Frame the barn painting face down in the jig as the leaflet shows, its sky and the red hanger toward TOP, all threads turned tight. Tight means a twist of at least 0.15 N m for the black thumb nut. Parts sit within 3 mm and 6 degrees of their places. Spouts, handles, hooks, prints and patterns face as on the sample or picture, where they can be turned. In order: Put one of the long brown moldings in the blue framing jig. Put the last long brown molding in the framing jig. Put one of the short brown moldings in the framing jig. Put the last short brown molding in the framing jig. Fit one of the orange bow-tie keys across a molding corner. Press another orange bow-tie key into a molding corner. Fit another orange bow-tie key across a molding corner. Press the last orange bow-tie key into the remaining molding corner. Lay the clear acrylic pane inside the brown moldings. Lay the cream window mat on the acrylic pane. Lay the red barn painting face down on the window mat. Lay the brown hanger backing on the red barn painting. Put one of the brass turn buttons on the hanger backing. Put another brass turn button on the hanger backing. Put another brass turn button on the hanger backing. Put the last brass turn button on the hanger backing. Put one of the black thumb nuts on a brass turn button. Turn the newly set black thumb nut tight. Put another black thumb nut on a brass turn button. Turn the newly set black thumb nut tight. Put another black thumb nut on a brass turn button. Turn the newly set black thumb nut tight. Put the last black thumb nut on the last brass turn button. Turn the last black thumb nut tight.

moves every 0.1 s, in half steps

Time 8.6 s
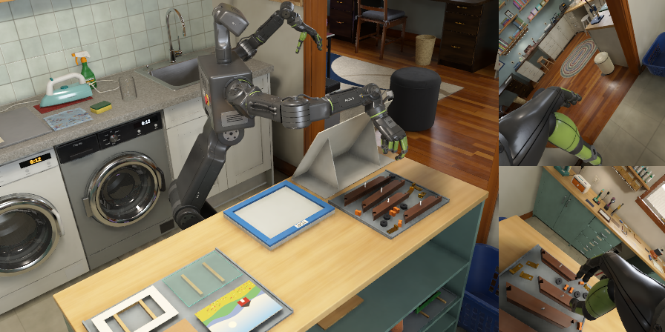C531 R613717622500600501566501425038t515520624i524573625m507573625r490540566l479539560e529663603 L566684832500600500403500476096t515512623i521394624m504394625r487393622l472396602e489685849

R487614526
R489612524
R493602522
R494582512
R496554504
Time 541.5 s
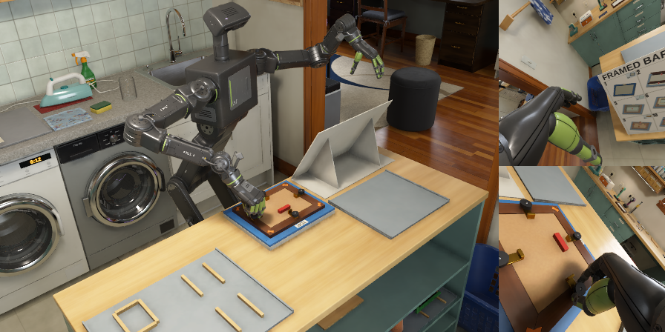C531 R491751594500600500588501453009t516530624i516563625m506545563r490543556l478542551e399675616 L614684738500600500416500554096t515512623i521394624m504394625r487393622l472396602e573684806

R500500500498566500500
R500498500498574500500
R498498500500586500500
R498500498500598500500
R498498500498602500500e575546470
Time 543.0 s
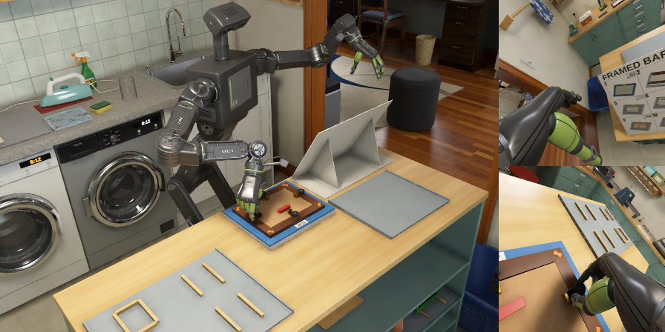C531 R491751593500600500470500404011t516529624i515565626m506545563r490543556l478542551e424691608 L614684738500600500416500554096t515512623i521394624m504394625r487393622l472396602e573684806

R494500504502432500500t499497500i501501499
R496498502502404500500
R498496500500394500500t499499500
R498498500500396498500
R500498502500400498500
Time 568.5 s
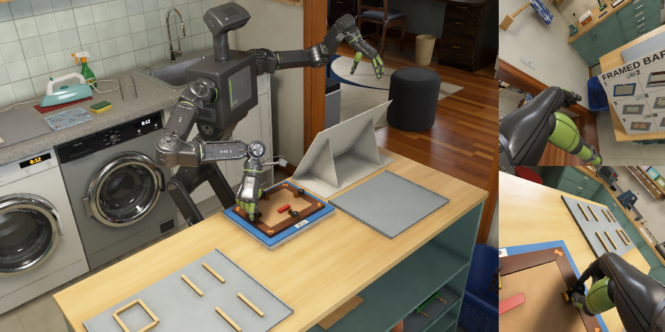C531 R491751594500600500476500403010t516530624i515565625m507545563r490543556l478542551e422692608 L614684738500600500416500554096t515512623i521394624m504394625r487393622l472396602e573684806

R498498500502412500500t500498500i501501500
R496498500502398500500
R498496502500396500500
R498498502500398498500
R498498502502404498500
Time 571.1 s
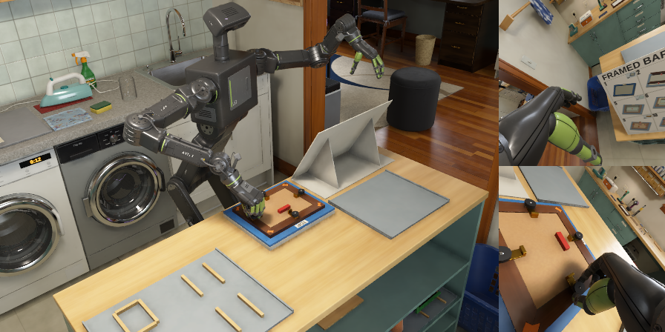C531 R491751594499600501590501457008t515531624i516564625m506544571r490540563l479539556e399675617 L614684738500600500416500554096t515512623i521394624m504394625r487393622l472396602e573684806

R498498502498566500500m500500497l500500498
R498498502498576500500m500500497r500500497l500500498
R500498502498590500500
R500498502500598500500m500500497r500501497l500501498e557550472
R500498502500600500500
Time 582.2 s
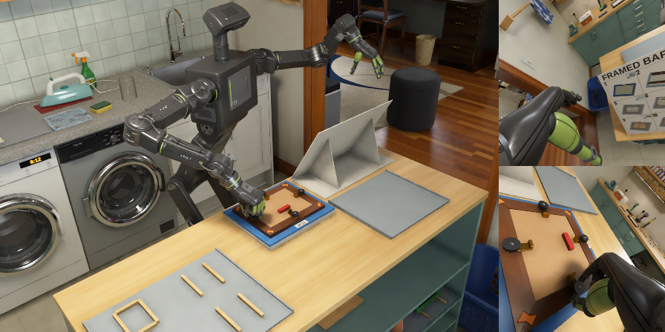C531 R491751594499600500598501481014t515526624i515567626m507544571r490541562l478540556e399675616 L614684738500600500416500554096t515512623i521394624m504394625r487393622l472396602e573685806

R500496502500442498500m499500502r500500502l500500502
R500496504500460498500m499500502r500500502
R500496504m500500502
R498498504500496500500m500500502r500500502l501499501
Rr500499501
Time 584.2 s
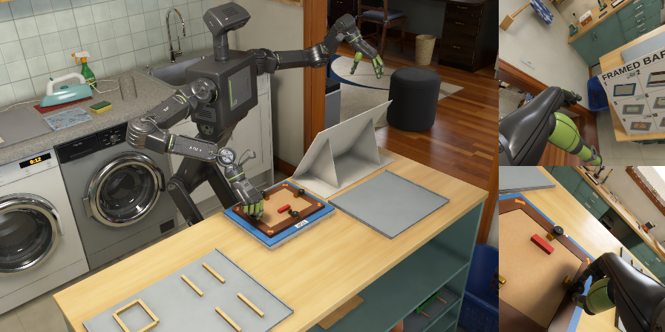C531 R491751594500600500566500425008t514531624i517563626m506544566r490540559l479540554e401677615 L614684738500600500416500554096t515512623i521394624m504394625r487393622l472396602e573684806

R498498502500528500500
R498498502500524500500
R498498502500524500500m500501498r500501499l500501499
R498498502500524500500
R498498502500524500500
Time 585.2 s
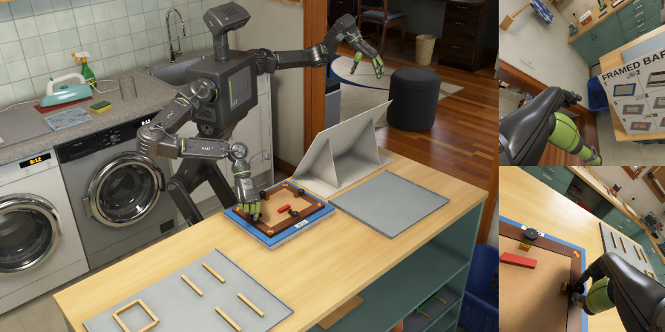C531 R491751594500600500529500404009t515530624i515563626m506545563r490542556l478542551e408684612 L614684738500600500416500554096t515512623i521394624m504394625r487393622l472396602e573684806

R498498502500524500500
R498498504500524500500
R498498502500500500500
hold
hold
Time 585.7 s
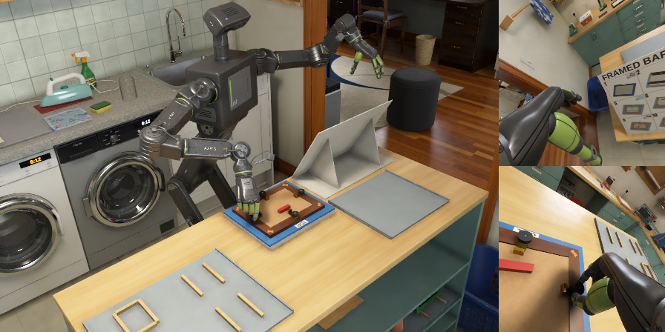C531 R491751594500600500520500402009t516530624i515563626m506545563r490543556l478542551e410685611 L614684738500600500416500554096t515512623i521394624m504394625r487393622l472396602e573684806

hold
hold
R498498502500504500500
R498496502500518500500
R498496502500532500500
R500498504500540500500
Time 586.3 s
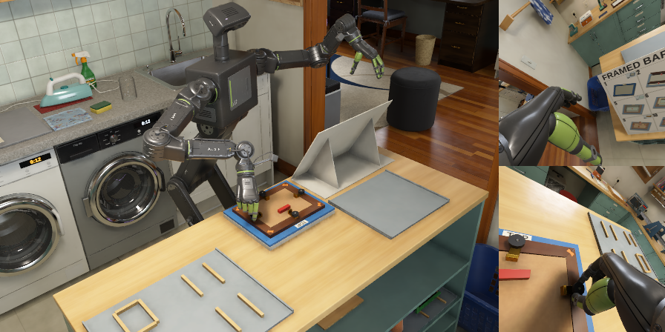C531 R491751593500600501505501400009t515530624i515563626m506545563r490543556l478542551e413686610 L614684738500600500416500554096t515512623i521394624m504394625r487393622l472396602e573684806

R498498504498540500500
R498496504498526500500
R498496502500510500500
hold
hold
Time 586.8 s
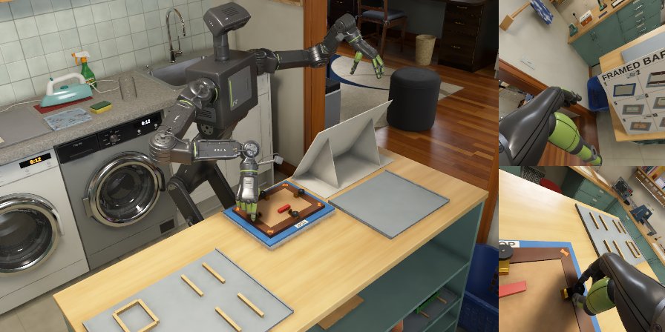C531 R491751593501600500489500401009t514530624i515563626m506545563r490543556l478542551e418689609 L614684738500600500416500554096t515512623i521394624m504394625r487393622l472396602e573684806

R498498504500518500500t505520494i503480493
R498498504500534500500
R498498504500540502500
R498496504500538502500
R498496504500524500500
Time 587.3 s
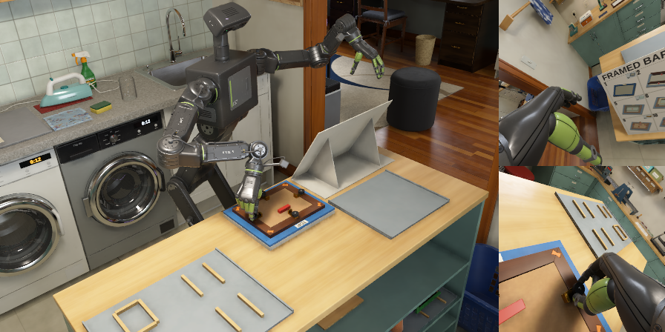C531 R491751593500600500462500407009t513530624i515563626m506545563r490543556l478542551e424693608 L614684738500600500416500554096t515512623i521394624m504394625r487393622l472396602e573684806

R498498504500510500500t507520493
hold
hold
R498496504500508500500t508522492i504477491
R498496504500516500500t508523492i504476491
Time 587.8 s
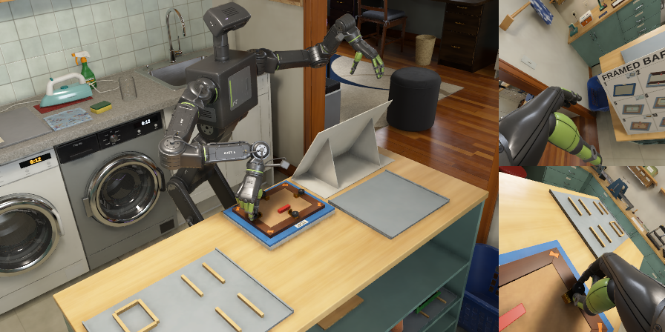C531 R491751593500600500457500410009t513530624i515563626m506545563r490543556l478542551e426694608 L614684738500600500416500554096t515512623i521394624m504394625r487393622l472396602e573684806

R498498504500520500500t508524492
R498496504500518500500
R498496504500512500500
hold
hold
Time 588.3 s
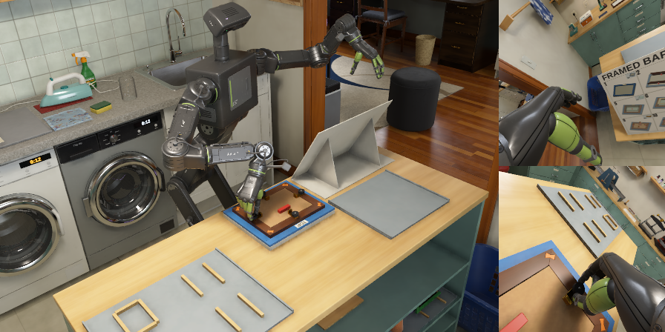C531 R491751593500600500448500414009t513530624i515563626m506545563r490543556l478542551e428695608 L614684738500600500416500554096t515512623i521394624m504394625r487393622l472396602e573684806

R498498504500478500500t506518494i503481493
R498498504500456500500t502506498i501493498
R496496504500446500500t500499500i500501500
R498494502500448500500t499497500i500503500
R498482500500456500500t498494500i500505500
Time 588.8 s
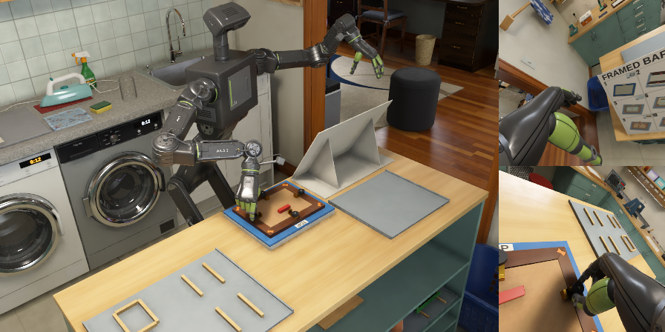C531 R491750594500600500485500401012t514528624i515566626m506545563r490543556l478542551e420691609 L614684738500600500416500554096t515512623i521394624m504394625r487393622l472396602e573684806

R500466500500464500500t499484500i500516499m500499505r500499504l501498503
R496450502500458500500t500477500i500524499m500499506l501497504
R492444502500446500500t501481500i500518499m500500506r500498507l500499504
R486448504502440498500i500509500m500500506r500500504l501498503
R482454506502438498500m500500505r500500504l501498503
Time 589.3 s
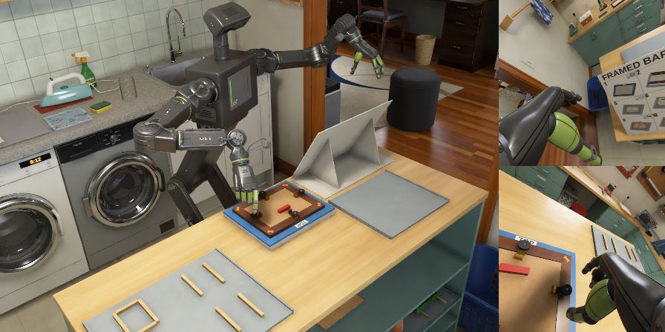C531 R489738594500600500531500405047t514505624i515590625m506544571r490541563l478539556e406680612 L614684738500600500416500554096t515512623i521394624m504394625r487393622l472396602e573684806

R480456507500436500500t501499500r500500502l501499503
R480458507500436500500m500500502r500500502
R480458507500436498500r500500502e445464541
R480458507502436498500l500500501e453472539
R480460507502436500500r500499501l500500501
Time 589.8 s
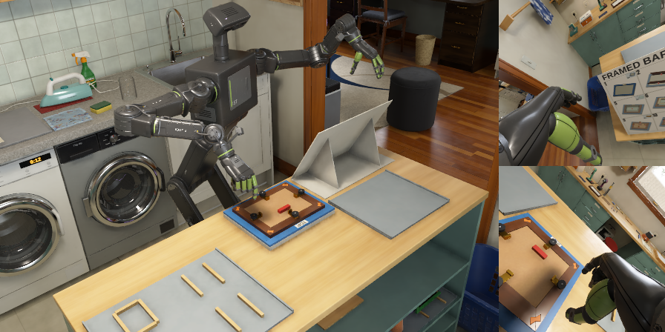C531 R484727596500600500578500438048t515504624i515590625m506544574r490541566l479539559e391669623 L614684738500600500416500554096t515512623i521394624m504394625r487393622l472396602e573684806

R480460507500436500500
R482460506500438498500
R482462506500442498500
R486470506500454500500
R490480506500468500500
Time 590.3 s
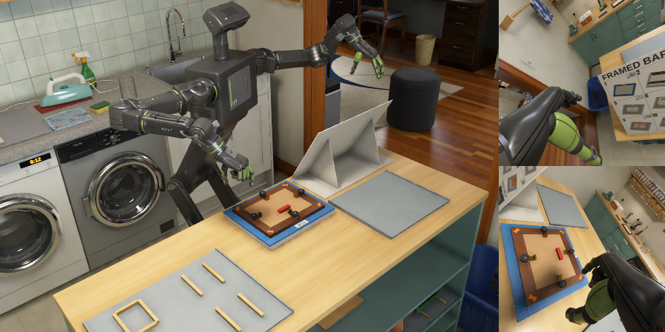C531 R480718597500600500598500482048t515504624i515590625m506544574r490540566l478539559e386666627 L614684738500600500416500554096t515512623i521394624m504394625r487393622l472396602e573684806

R496490504500482500500
R498496504
hold
hold
R498498502
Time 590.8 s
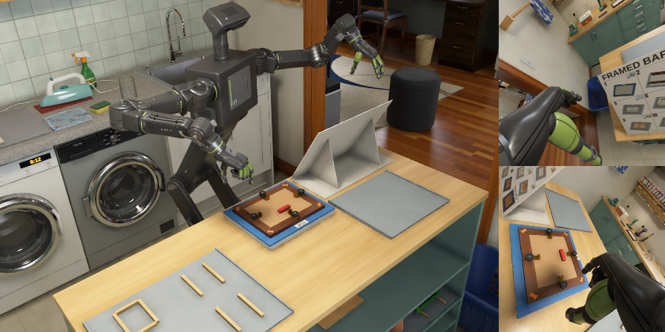C531 R480718597500600500599500487048t515504624i515590625m506544574r490540566l478539559e386666627 L614684738500600500416500554096t515512623i521394624m504394625r487393622l472396602e573684806

hold
hold
hold
hold
hold
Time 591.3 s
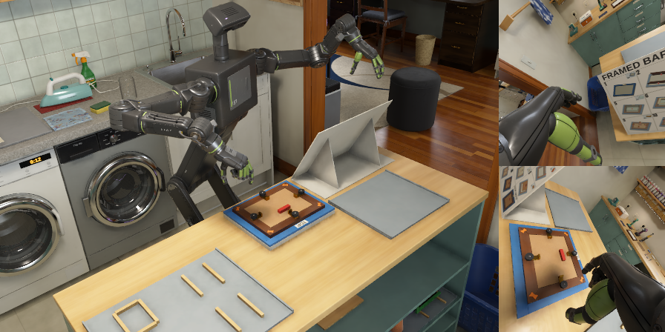C531 R480718597500600500599500487048t515504624i515590625m506544574r490540566l478539559e386666627 L614684738500600500416500554096t515512623i521394624m504394625r487393622l472396602e573684806

done
